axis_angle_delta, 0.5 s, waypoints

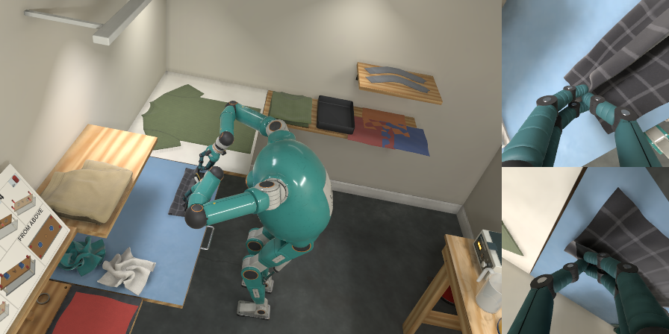R 435 -127 875, 49 0 -87, -62 71 -34, 0, tips 0 -6 143, 12 6 145, -12 6 146. L 436 141 875, 50 0 -87, -62 -70 -35, 0, tips 0 3 144, 12 -4 146, -12 4 143. Base. Camera 124 1560 2351, 3 -77 -64, -98 -14 13

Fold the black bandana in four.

right position: -1.9 0.0 -1.7; rotation: -0.05 1.00 -0.08 0.5; thumb: 0.0 0.8 -0.3; index: 0.0 -0.7 -0.3; middle: 0.0 -0.7 -0.3
left position: -1.6 -0.9 -1.5; rotation: -0.02 -0.25 -0.97 1.6; thumb: 0.0 -2.0 -1.2; index: 0.0 1.9 -1.0; middle: 0.0 0.9 -0.6
